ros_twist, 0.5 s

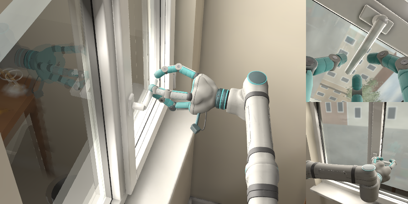R 654 -76 1424, 70 71 0, 0 0 100, 46, tips 0 -32 179, 28 16 178, -28 17 179. Camera -334 446 2437, 64 -33 -69, -46 -89 -1

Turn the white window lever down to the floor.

twist: {linear: {x: 0.000, y: 0.000, z: 0.000}, angular: {x: 0.00, y: 0.00, z: 0.00}}
gripper: {position: 0.033}
thumb: {thumb_x: 0.000, thumb_y: 0.016, thumb_z: 0.000}
index: {index_x: -0.011, index_y: -0.007, index_z: 0.000}
middle: {middle_x: 0.013, middle_y: -0.007, middle_z: 0.000}
